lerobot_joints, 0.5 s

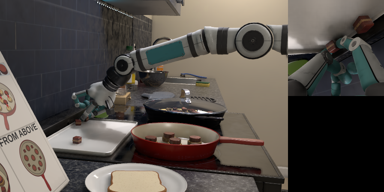R joints 12 83 25 -3 32 5, 953 -198 24, 62 -16 -77, 74 -20 64, 39, tips 0 28 100, 14 -5 148, 16 22 108, -16 22 108, -16 -3 149. Torso joints 751. Base. Camera 562 963 282, 15 -98 -15, -99 -16 4
{"j1.pos": 12.1, "j2.pos": 83.0, "j3.pos": 25.0, "j4.pos": -3.1, "j5.pos": 32.0, "j6.pos": 4.9, "grip.pos": 25, "thumb_x.pos": 0.0, "thumb_y.pos": 28.2, "thumb_z.pos": 100.2, "index_x.pos": 13.5, "index_y.pos": -4.8, "index_z.pos": 147.5, "middle_x.pos": 16.1, "middle_y.pos": 22.0, "middle_z.pos": 108.1, "ring_x.pos": -15.9, "ring_y.pos": 21.9, "ring_z.pos": 108.1, "little_x.pos": -16.2, "little_y.pos": -2.8, "little_z.pos": 148.7, "t1.pos": 751.0, "forward.pos": 0.0, "left.pos": 0.0, "turn_left.pos": 0.0}

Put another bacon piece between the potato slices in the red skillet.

{"j1.pos": 12.1, "j2.pos": 82.4, "j3.pos": 26.1, "j4.pos": -3.2, "j5.pos": 31.6, "j6.pos": 5.0, "grip.pos": 25, "thumb_x.pos": 0.0, "thumb_y.pos": 28.1, "thumb_z.pos": 100.3, "index_x.pos": 4.6, "index_y.pos": -5.8, "index_z.pos": 142.7, "middle_x.pos": 16.1, "middle_y.pos": 22.0, "middle_z.pos": 108.1, "ring_x.pos": -16.0, "ring_y.pos": 22.0, "ring_z.pos": 108.1, "little_x.pos": -11.2, "little_y.pos": -5.6, "little_z.pos": 145.4, "t1.pos": 751.0, "forward.pos": 0.0, "left.pos": 0.0, "turn_left.pos": 0.0}
